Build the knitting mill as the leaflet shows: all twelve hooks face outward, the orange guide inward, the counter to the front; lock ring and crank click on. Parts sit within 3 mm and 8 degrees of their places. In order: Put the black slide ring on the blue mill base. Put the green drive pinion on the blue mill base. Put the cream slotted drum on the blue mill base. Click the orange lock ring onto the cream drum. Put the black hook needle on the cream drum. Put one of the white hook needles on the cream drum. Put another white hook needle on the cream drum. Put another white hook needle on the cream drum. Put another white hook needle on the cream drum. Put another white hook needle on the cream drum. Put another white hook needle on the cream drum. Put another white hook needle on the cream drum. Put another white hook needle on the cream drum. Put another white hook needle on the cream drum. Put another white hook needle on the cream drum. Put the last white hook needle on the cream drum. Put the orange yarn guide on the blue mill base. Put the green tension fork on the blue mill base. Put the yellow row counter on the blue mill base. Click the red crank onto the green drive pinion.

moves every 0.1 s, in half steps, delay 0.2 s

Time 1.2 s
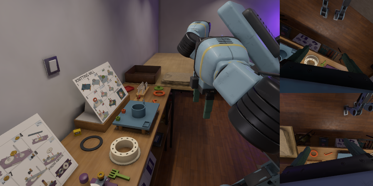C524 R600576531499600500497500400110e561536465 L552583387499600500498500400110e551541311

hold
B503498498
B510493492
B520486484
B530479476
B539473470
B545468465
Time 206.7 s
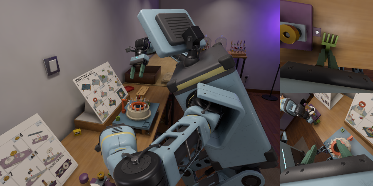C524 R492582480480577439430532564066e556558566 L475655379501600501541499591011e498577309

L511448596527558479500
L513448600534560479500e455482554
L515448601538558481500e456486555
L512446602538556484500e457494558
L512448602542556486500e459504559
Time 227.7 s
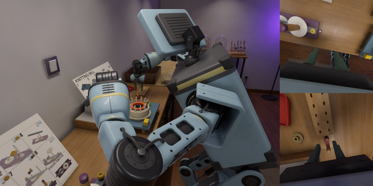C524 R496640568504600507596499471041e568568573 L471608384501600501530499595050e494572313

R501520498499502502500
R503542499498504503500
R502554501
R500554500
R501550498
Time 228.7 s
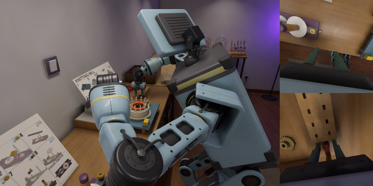C524 R496655568503600507595500469041e566574573 L471609385500600500530500595050e494572313

R500500500500500500460
hold
hold
hold
R500496500
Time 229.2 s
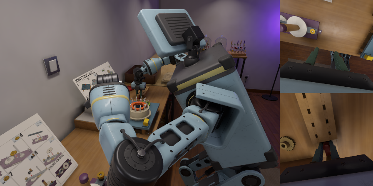C524 R496656568502600507595500469022e566574573 L471609385500600500530500595050e494572313

R500480500494500501500
R501458498489496503500
R503434488492480502500
R506424475497460501500
R506432464500440500500
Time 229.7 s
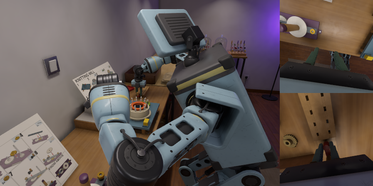C524 R496649567501600502596499472021e568573574 L471609385500600500530500595050e494572313

R508452458499430497500
R507466455499426497500e499482497
R507474455500424500500
R508478453500424500500
R510482454501424498500
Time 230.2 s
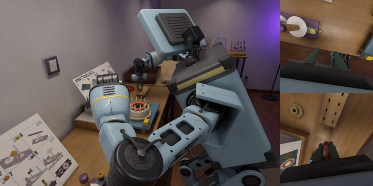C524 R498635557501600501595499531021e571568574 L471609385500600500530500595050e494572313

R510484454500424500500
R509488456500426500500e495490497
R509490456500426500500
R508490453501424498500
R508490453501424498500
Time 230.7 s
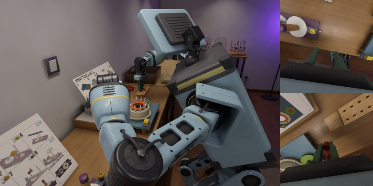C524 R500630545500600501551499586021e570566573 L471609385500600500530500595050e494572313

R507490455498426499500
R509490456498426499500e487490494
R510492454500424500500e484488492
R508492453500424500500e484488492
R508492453500424500500
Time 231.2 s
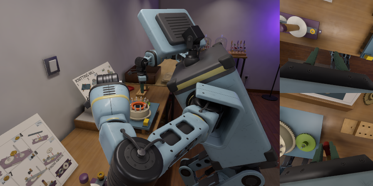C524 R502628532501600501483499598021e567565572 L471609385500600500530500595050e494572313

R509490456500426500500
R509490456500426500500
R508492458500428500500
R507492459500434500500
R507494466501446498500e480490490
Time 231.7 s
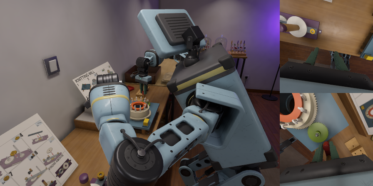C524 R504625520500600501423500563021e562563570 L471609385500600500530500595050e494572313

R505496477501460498500
R503498488500480500500
R500500496
hold
R500498500500500500500
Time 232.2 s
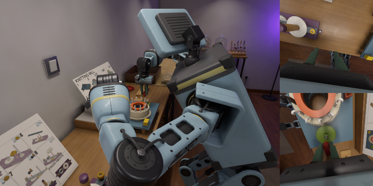C524 R505624513500600501405500531021e558562568 L471609385500600500530500595050e494572313

R500500500
R499502497
R497504493
R495504492
R494506491498500499500
R496506491
